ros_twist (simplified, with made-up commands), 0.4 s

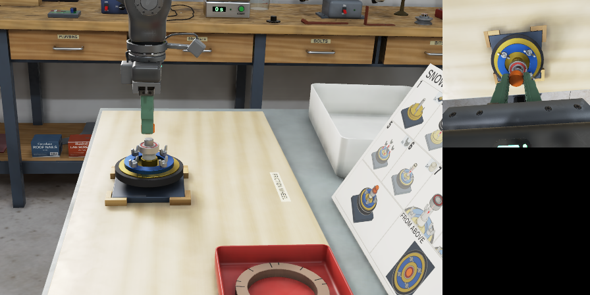R 528 3 138, -1 0 -100, 2 -100 0, 24. Base. Camera 581 -1016 500, 7 93 -37, 100 -7 4

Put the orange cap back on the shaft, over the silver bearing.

twist: {linear: {x: 0.003, y: -0.003, z: -0.004}, angular: {x: 0.00, y: 0.00, z: 0.00}}
gripper: {position: 0.001}
cmd_vel: {linear: {x: 0.000, y: 0.000}, angular: {z: 0.000}}
